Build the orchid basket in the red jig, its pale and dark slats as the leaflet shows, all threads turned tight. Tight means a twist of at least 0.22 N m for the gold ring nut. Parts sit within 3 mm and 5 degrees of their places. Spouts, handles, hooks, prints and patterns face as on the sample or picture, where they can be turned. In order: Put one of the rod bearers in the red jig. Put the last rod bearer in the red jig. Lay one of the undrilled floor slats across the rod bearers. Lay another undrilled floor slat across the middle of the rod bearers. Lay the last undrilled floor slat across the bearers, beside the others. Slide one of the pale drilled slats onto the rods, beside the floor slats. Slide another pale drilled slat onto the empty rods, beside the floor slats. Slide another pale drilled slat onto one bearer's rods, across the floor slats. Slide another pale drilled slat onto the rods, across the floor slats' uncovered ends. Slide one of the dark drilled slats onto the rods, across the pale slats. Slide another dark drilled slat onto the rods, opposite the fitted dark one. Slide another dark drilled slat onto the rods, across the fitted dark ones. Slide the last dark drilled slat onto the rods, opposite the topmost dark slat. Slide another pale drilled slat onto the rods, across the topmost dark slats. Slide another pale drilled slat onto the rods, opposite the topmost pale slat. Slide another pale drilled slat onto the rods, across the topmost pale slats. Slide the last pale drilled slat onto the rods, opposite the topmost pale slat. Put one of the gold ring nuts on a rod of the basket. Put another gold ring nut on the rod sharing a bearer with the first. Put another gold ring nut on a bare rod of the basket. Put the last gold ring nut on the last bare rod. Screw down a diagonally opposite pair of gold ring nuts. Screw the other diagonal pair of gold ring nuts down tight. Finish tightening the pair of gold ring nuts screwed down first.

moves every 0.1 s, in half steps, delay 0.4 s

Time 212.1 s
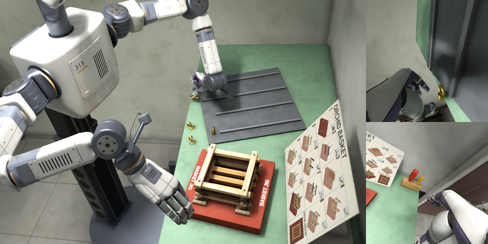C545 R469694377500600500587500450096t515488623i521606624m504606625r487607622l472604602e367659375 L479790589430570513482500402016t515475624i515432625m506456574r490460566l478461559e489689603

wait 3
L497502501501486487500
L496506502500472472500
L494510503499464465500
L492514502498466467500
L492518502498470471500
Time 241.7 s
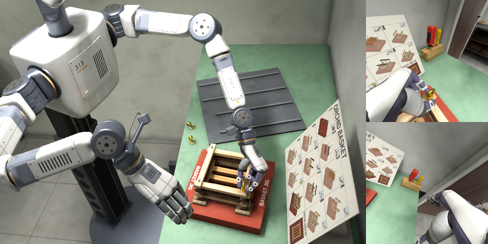C545 R469694377500600500587500450096t515488623i521606624m504606625r487607622l472604602e366659375 L520761430456578455422492562006t516468624i516439626m507455565r490457557l478459552e500672528

Lt500501500m500500502r500500502l500500502
L500496500i500501500m500500502r500500502
L500482500m500501503r500500502l500500502
L500462500m500500502r500500502l500500502
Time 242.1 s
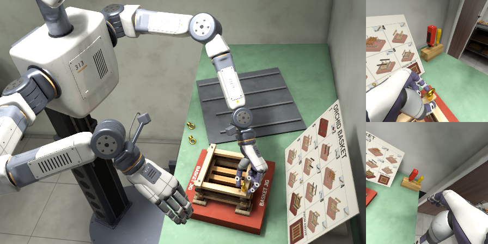C545 R469694377500600500587500450096t515488623i521606624m504606625r487607622l472604602e366659375 L520761430456578455422492562015t515474624i515431626m506456570r490460561l478461554e500672528

L499434502m500500502r500500502
L497412505r500500502l500500502
L489392524502494501500
L480390546503484499500l501500501
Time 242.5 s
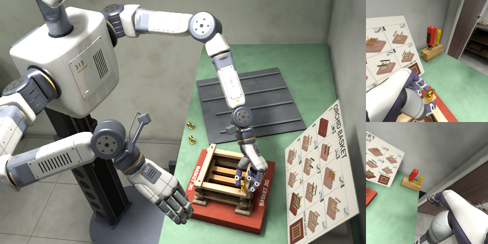C545 R469694377500600500587500450096t515488623i521606624m504606625r487607622l472604602e366659375 L520759430456578455422492562015t515474624i515431626m506457573r490460564l478460557e500671528

L466422579504462498500e497404581
L451466605506440497500e507450603
L442496621511426497500e514492600
L443500619516422496500e515520578
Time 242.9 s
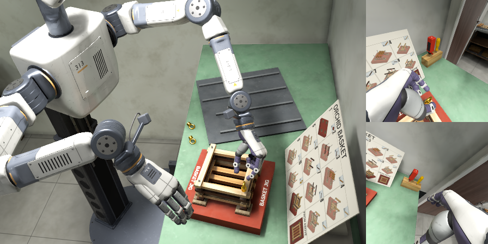C545 R469694377500600500587500450096t515488623i521606624m504606625r487607622l472604602e366659375 L519742433457578454420492560015t515475624i515432626m506457574r490460566l478460559e499656530

L442500617527418497500e516538548
L440500616538418499500e515546518
L440500616546422504500e514552496
L444500618553428512500e509538484
